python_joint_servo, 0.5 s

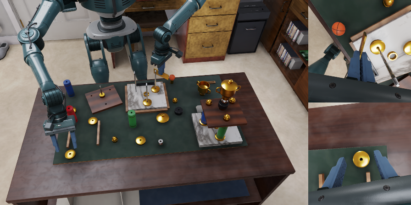R joints 76 34 -90 47 -105 51 23, 697 -347 77, 47 -5 -88, -7 -100 2, 57. L joints 101 35 -117 104 -85 68 102, 441 145 117, -1 0 -100, 59 -81 -1, 2. Torso joints 409. Base. Camera 1287 -169 925, -62 20 -76, 31 95 -1
right.servo_j([1.335, 0.591, -1.577, 0.820, -1.826, 0.882, 0.393])
right.gripper.move(0.057)
left.servo_j([1.771, 0.604, -2.049, 1.817, -1.488, 1.187, 1.781])
left.gripper.move(0.002)
torso.move(0.409)
base.move(0.000, 0.000, 0.000)

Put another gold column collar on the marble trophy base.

right.servo_j([1.338, 0.590, -1.580, 0.822, -1.831, 0.882, 0.397])
left.servo_j([1.759, 0.414, -2.053, 1.765, -1.460, 1.148, 2.546])
left.gripper.move(0.000)
torso.move(0.407)
